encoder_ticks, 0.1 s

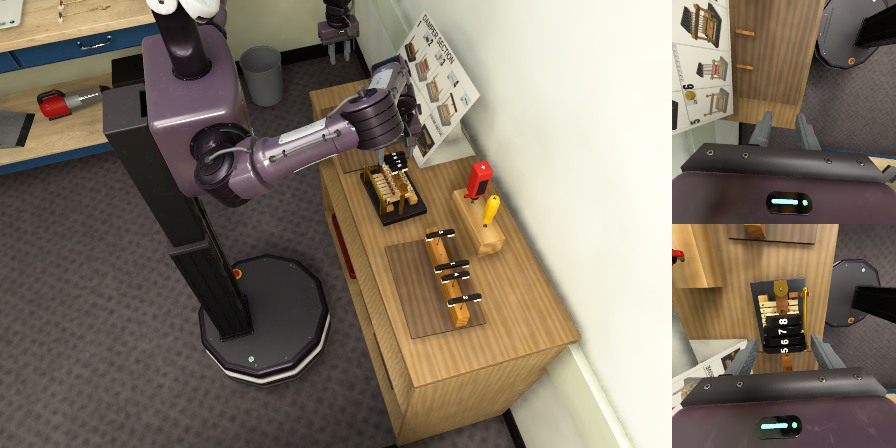R joints 113 11 -122 90 -62 22 74, 499 -35 202, -1 1 -100, -100 -7 1, 76. L joints 130 62 -130 109 -81 16 -134, 447 335 260, 0 0 -100, -100 -6 0, 33. Torso joints 841. Base. Camera 149 -869 1229, 11 54 -83, 96 -26 -4
3333,2176,656,3076,1345,2303,2895,76,3531,2748,565,3285,1131,2226,518,33,841,0,0,2048

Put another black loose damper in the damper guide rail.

3356,2249,639,3113,1337,2303,2854,86,3530,2746,566,3285,1131,2226,520,33,841,0,0,2048
